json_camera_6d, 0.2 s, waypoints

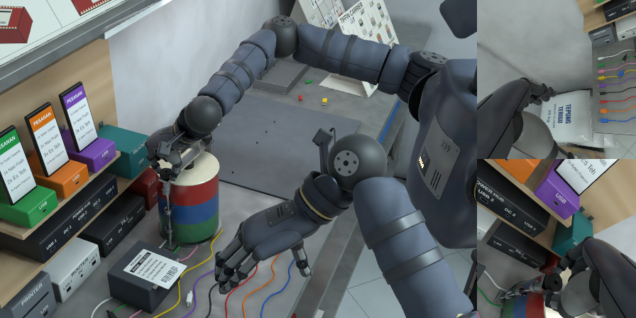R -161 30 1286, 1 74 67, -83 -37 42, 14, tips 15 27 124, 15 67 126, 7 45 63, -10 43 56, -22 42 51. L 38 161 830, -2 83 56, 100 -3 8, 96, tips 15 12 123, 21 -106 124, 4 -106 125, -13 -107 122, -28 -104 102. Base. Camera 973, 2 -83 -56
{"right": {"position": [-0.161, 0.030, 1.286], "rotation": [-0.557, 0.558, -0.615, -0.830, -0.366, 0.420], "gripper": 0.014, "thumb": [0.015, 0.027, 0.124], "index": [0.015, 0.067, 0.126], "middle": [0.007, 0.045, 0.063], "ring": [-0.010, 0.043, 0.056], "little": [-0.022, 0.042, 0.051]}, "left": {"position": [0.038, 0.161, 0.830], "rotation": [-0.085, -0.561, 0.823, 0.996, -0.034, 0.079], "gripper": 0.096, "thumb": [0.015, 0.012, 0.123], "index": [0.021, -0.106, 0.124], "middle": [0.004, -0.106, 0.125], "ring": [-0.013, -0.107, 0.122], "little": [-0.028, -0.104, 0.102]}, "base": [0.000, 0.000, 0.000]}

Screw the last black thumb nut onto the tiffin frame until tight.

{"right": {"position": [-0.161, 0.029, 1.287], "rotation": [0.193, 0.657, -0.729, -0.981, 0.134, -0.139], "gripper": 0.019, "thumb": [0.015, 0.023, 0.124], "index": [0.015, 0.072, 0.126], "middle": [0.007, 0.044, 0.069], "ring": [-0.010, 0.042, 0.058], "little": [-0.022, 0.042, 0.054]}, "left": {"position": [0.039, 0.161, 0.830], "rotation": [-0.085, -0.560, 0.824, 0.996, -0.034, 0.080], "gripper": 0.096, "thumb": [0.015, 0.012, 0.123], "index": [0.021, -0.106, 0.124], "middle": [0.004, -0.106, 0.125], "ring": [-0.013, -0.107, 0.122], "little": [-0.028, -0.104, 0.102]}, "base": [0.000, 0.000, 0.000]}
